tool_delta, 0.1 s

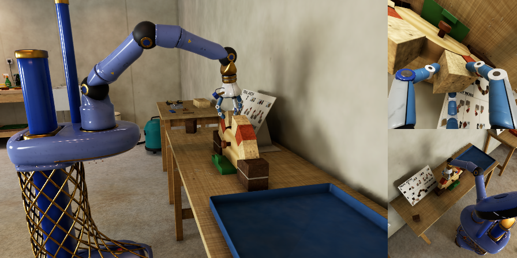R 159 243 1194, 10 98 14, -22 -12 97, 57, tips 0 -35 145, 33 19 146, -32 18 146. Base. Camera 453, -1 24 97, 100 3 0

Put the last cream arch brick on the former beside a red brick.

R500503502500500502485t500520493i469485487m529487488
